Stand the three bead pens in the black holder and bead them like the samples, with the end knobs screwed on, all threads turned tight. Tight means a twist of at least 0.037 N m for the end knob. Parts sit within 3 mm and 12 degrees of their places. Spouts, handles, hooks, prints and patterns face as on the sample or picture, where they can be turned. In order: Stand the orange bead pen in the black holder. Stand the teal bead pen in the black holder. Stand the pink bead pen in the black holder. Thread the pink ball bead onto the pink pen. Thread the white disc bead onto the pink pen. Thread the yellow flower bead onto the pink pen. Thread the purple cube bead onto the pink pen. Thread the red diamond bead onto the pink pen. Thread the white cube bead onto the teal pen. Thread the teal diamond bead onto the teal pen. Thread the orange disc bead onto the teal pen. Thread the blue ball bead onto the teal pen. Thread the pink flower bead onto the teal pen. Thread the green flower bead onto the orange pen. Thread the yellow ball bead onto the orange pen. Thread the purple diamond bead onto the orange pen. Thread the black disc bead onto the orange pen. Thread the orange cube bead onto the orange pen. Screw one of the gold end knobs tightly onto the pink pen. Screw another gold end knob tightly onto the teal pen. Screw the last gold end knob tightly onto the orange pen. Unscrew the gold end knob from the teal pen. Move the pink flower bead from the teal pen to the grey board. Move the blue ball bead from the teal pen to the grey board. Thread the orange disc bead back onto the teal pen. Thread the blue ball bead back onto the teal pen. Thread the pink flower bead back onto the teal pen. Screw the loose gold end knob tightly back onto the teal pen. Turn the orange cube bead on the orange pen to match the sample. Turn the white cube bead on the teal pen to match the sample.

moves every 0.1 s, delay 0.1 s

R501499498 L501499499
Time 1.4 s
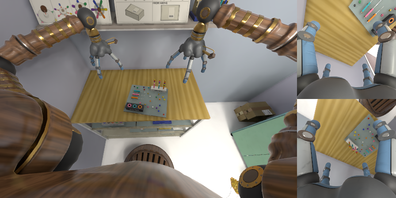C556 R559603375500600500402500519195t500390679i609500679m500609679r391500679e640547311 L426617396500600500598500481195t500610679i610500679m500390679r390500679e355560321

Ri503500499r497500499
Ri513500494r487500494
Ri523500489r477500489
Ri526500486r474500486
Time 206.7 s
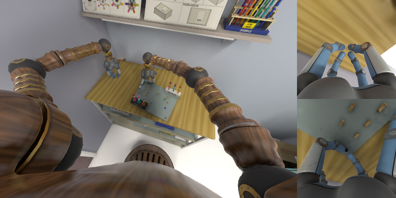C557 R499688418500600499420500560019t500481663i646500658m500519663r353500657e562591339 L425662418500600500587499451019t500520679i520500679m500481679r481500679e367574332

R501501498t500505500
R501500499t500505500m500495500
Rt500505500m500495500
Rt500505500m500495500
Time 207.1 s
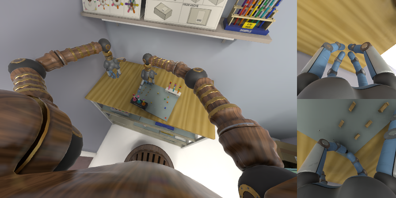C557 R499689419500600500420500560008t500487663i646500658m500514663r353500657e562591339 L425662418500600500587500451019t500520679i520500679m500481679r481500679e367574333

Rt500500499m500499499r501500501
R501499498t500501498i498500502m500497497r505500504
R501498498i495500504r507500506
R501496499t500503499i494500505m500496498r508500506
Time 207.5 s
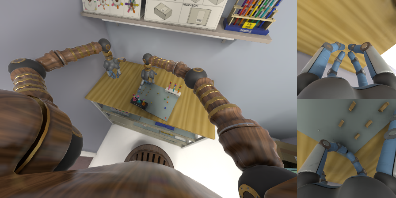C557 R499689419500600500420500560006t500487663i645500659m500513663r356500659e562591339 L425662418500600500587500451019t500520679i520500679m500481679r481500679e367574333

R501492499i495500504r507500505
R501488497t500503498i494500504r507500505
R501480494500499500500
R500470489500496500500i494500504r504500503e512484503
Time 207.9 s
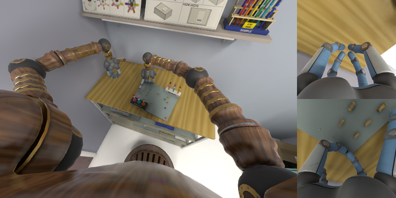C557 R500685418500600500420500559006t500488663i637500665m500513664r364500665e565589339 L425662418500600500587499451019t500520679i520500679m500481679r481500679e367574332

R498458478500492500500i496500503r503500502e522478504
R497450467500488500500e529475503
R496451458499485500500e528477501
R495455453499483500500e526478499
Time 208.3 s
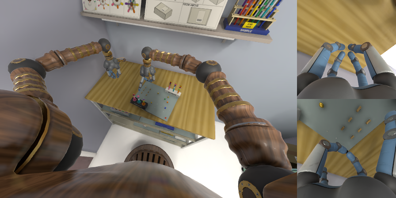C557 R498666407500600501412500547006t500488663i633500668m500513664r368500668e580577340 L425662418500600500587499451019t500520679i520500679m500481679r481500679e367574332

R494462449499481500500e523481498
R494469445498480500500e520486497
R494480442498478500500e516491497
R494489439498477500500e513495497
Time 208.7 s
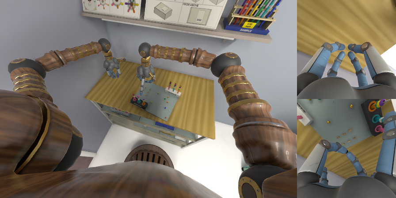C557 R496651385500600502402500520006t500488663i632500668m500513664r368500668e591570339 L425662418500600500587499451019t500520679i520500679m500481679r481500679e367574333

R493496438498477500500e507501498
R493499441498478500500e503502499
R495500453498483500500
R497500467498488500500
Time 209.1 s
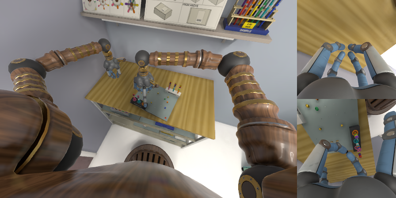C556 R493649359500600501401500486006t500488663i632500668m500513664r368500668e595569338 L425662419500600500587499451019t500520679i520500679m500481679r481500679e367574333

R498500482499493500500
R500500493
hold
hold
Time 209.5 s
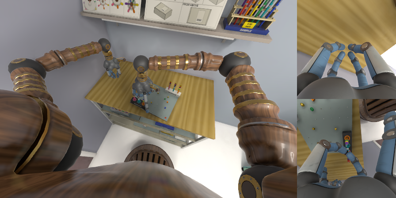C557 R492649353500600501403500478006t500488663i632500668m500513664r368500668e595569338 L425662419500600500587499451019t500520679i520500679m500481679r481500679e367574333

R500508500499500500500
R501516501
R501514500
R501508499
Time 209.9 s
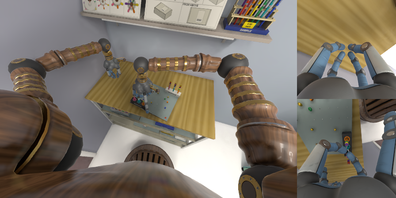C557 R492654354500600499403500478006t500488663i632500668m500513664r368500668e595573338 L425662419500600500587500451019t500520679i520500679m500481679r481500679e367574333

R500506498
R500506499
R501510499e498504500
R501512499t500502499e498504500
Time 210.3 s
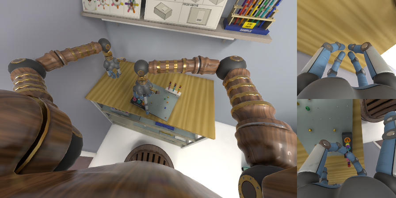C557 R492657354500600499403500478006t500488663i632500668m500513664r368500668e594574338 L425662419500600500587500451019t500520679i520500679m500481679r481500679e367574333

R500508499t500501500m500499499
R500504498t500499500m500501500
Rt500498500m500502500
Rm500503500
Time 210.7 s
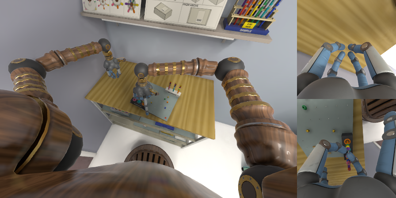C557 R492661353500600499403500478006t500488663i632500668m500513663r368500668e594576338 L425662419500600500587500451019t500520679i520500679m500481679r481500679e367574333

Rt500494500i506500496m500506500r494500496
Ri509500493r491500493
R501499499i511500492r490500493
Rt500498500i508500493m500501500r492500494
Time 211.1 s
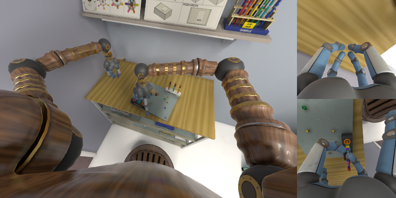C557 R492661354500600499403500478017t500482663i638500664m500519663r362500664e594576338 L425662419500600500587500451019t500520679i520500679m500481679r481500679e367574333

Ri506500495r494500496
R501498499r497500497
R503487499
R507473500r499500499
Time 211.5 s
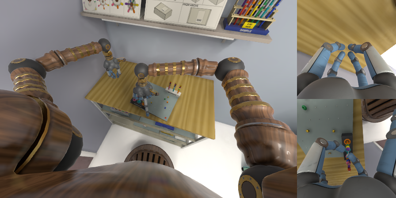C557 R492660354500600499403500478019t500481663i646500658m500519663r355500659e594575338 L425662419500600500587500451019t500520679i520500679m500481679r481500679e367574333

R522466502
R536467503e531479491
R539478504
R532492503
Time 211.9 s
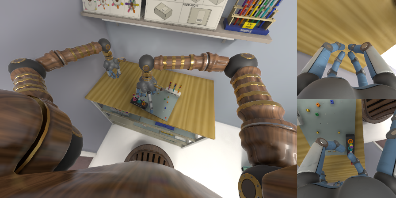C557 R503646355500600500403500478019t500481663i646500658m500519663r354500657e607567334 L425662419500600500587499451019t500520679i520500679m500481679r481500679e367574333

R518499501
hold
R500500499
hold
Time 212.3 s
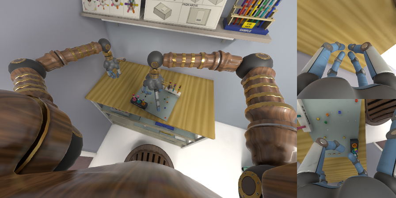C557 R509646356499600499403499478019t500481663i646500658m500519663r354500657e610567333 L425662419500600500587500451019t500520679i520500679m500481679r481500679e367574333

R501500499
R498507504
R493516511500499500500
R487527519
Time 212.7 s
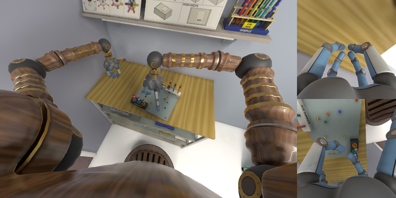C556 R508648358500600499403500477019t500481663i646500658m500519663r354500657e608569334 L425662419500600500587500451019t500520679i520500679m500481679r481500679e367574333

R483536525500498500500e473519509
R482540527501498500500e472520508
R482541526e470523507
R483542524502499500500e471524505
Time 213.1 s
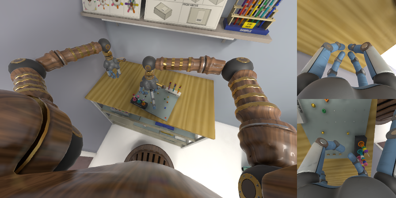C557 R501665369501600498403500475019t500481663i646500658m500519663r354500657e596578337 L425662419500600500587500451019t500520679i520500679m500481679r481500679e367574333

R486541520502498501500e474523503
R491533513
R496524506
R498513501501500500500
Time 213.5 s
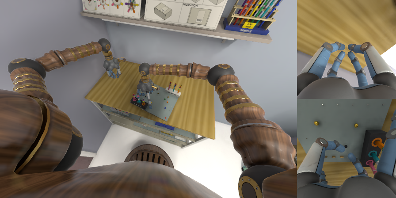C557 R495681377500600499404500473019t500481663i646500658m500519663r354500657e588587337 L425662418500600500587500451019t500520679i520500679m500481679r481500679e367574333

hold
hold
R501499499
R501500499
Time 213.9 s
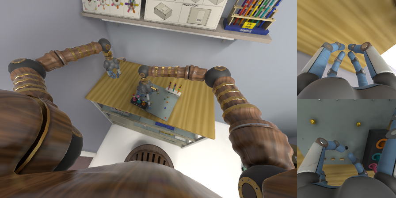C557 R495683378501600500404501473019t500481663i646500658m500519663r354500657e587587337 L425662418500600500587500451019t500520679i520500679m500481679r481500679e367574333

R501504499501500501500
R501509499
R501511499500500501500
R500509499t500503500m500497500
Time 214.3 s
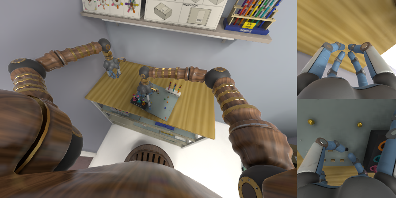C557 R494687378499600500404499473019t500481663i646500658m500519663r354500657e587590337 L425662419500600500587500451019t500520679i520500679m500481679r481500679e367574333

R500505499t500505500m500494500
Rt500505500
R501500499t500505500m500494499
R501499499t500505500m500494499
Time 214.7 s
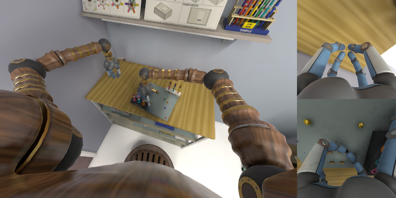C557 R494689378499600500404499473008t500486663i646500658m500514663r354500657e587591336 L425662418500600500587500451019t500520679i520500679m500481679r481500679e367574333

Rt500505500m500494500
Rt500501498i499500501m500498498r501500501
Rt500502497i495500504m500497496r506500505
R501499499i493500506r507500506
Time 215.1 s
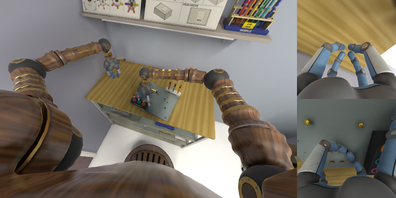C557 R494689378499600500404499473006t500487663i645500659m500512664r355500658e587591337 L425662419500600500587500451019t500520679i520500679m500481679r481500679e367574333

R501497499t500502498i493500506r508500506
R501493499i492500506m500497498r508500506
R501490498i495500504r507500505e499493502
R501483498
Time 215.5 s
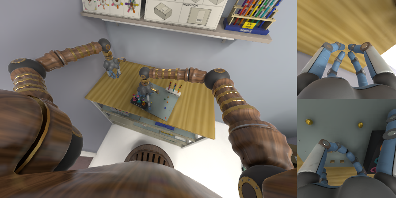C557 R495686378499600500404499473006t500487663i636500666m500513663r365500666e588589337 L425662418500600500587500451019t500520679i520500679m500481679r481500679e367574333

R500475498i497500502r503500502
R500463493500501500500
R499453486e507477503
R498452476500502500500i498500501r501500501e507474503
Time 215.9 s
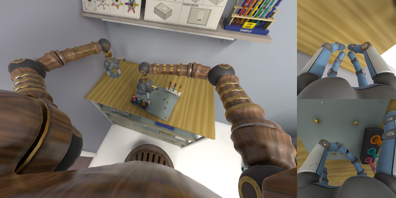C557 R494671375499600501403499474006t500487663i633500668m500513663r367500668e591581338 L425662418500600500587499451019t500520679i520500679m500481679r481500679e367574332

R496455468e506477502
R496460462499502500500e505482501
R496466460e502485501
R497476467499501500500
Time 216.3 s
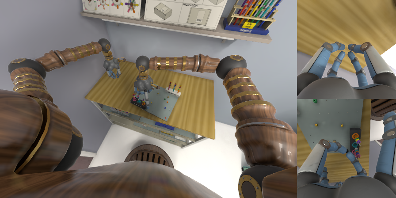C557 R492653360499600501403499477006t500487663i631500669m500513663r368500668e595571338 L425662419500600500587499451019t500520679i520500679m500481679r481500679e367574333

R497486475
R498494485
hold
hold
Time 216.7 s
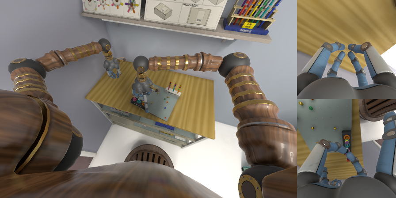C556 R491650353499600501403499477006t500487663i631500669m500513663r368500669e595570338 L425662419500600500587499451019t500520679i520500679m500481679r481500679e367574333

hold
R501507497499501499500
R502513496
R501512497
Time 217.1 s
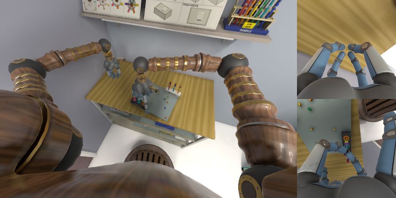C557 R491653352500600499402500478006t500487663i631500669m500513663r368500669e594572338 L425662419500600500587500451019t500520679i520500679m500481679r481500679e367574333

R501508499
R501506499
R501506499
R501510499
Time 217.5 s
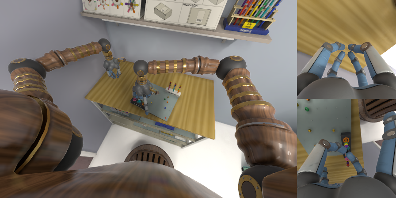C557 R491656352500600499402500478006t500487663i631500669m500513663r368500669e594574338 L425662419500600500587500451019t500520679i520500679m500481679r481500679e367574333

R501512499t500501499m500498499e497506500
R500509499m500499500e496501501
R500504498t500499500m500501500e497500501
R501500498t500498500m500502500e499502500
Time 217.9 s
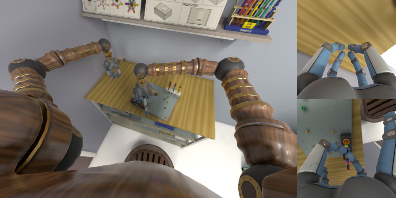C557 R491660352500600499402500478006t500487663i631500669m500513663r368500669e593575338 L425662419500600500587500451019t500520679i520500679m500481679r481500679e367574333

Rt500497500e499502500
Rt500494500i506500496m500506500r494500496
Ri510500493r490500493
Ri512500491r489500492
